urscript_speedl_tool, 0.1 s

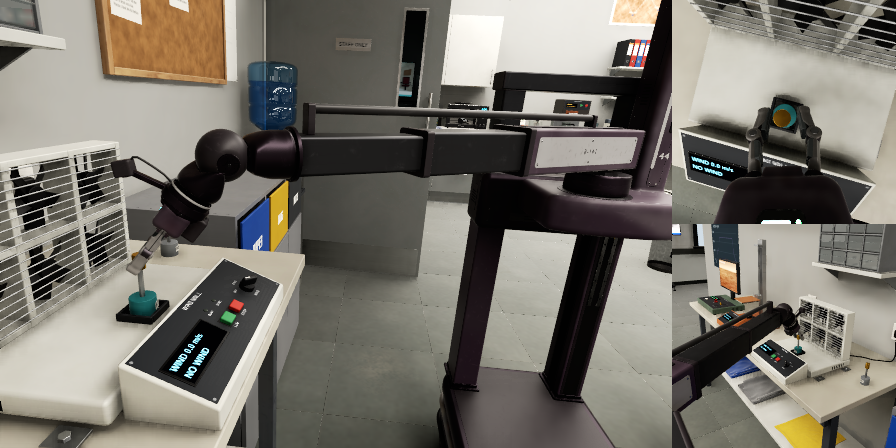R -272 242 544, -60 79 -13, -20 1 98, 30. Camera 367, 2 30 95, 100 -5 0

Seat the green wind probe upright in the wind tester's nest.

speedl(in_tool([-0.002, -0.003, -0.001, 0.00, 0.00, 0.00]), a=5)
rq_move(132)
